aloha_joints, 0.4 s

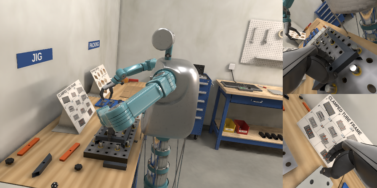R joints 71 71 -88 113 56 -43 34, 462 -300 168, 0 0 -100, 94 35 0, 30, tips 15 24 124, 24 70 125, 7 70 125. L joints 62 58 -94 119 82 -40 -37, 305 150 91, 0 0 -100, 0 100 0, 20, tips 15 -29 124, 24 -64 125, 7 -64 126. Torso joints 430. Base. Camera 47 1239 733, 9 -95 -30, -99 -12 10
[1.082, 1.021, -1.645, 2.083, 1.432, -0.698, -0.639, 0.21, 0.015, -0.029, 0.124, 0.024, -0.064, 0.125, 0.007, -0.064, 0.126, 1.242, 1.238, -1.527, 1.975, 0.973, -0.758, 0.597, 0.32, 0.015, 0.024, 0.124, 0.024, 0.070, 0.125, 0.007, 0.070, 0.125, 0.430, 0.000, 0.000, 0.000]

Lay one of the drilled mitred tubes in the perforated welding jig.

[1.073, 1.022, -1.645, 2.077, 1.426, -0.684, -0.650, 0.05, 0.017, -0.045, 0.119, 0.023, -0.055, 0.123, 0.006, -0.056, 0.123, 1.242, 1.238, -1.527, 1.975, 0.973, -0.758, 0.598, 0.31, 0.015, 0.024, 0.124, 0.024, 0.070, 0.125, 0.007, 0.070, 0.125, 0.430, 0.000, 0.000, 0.000]
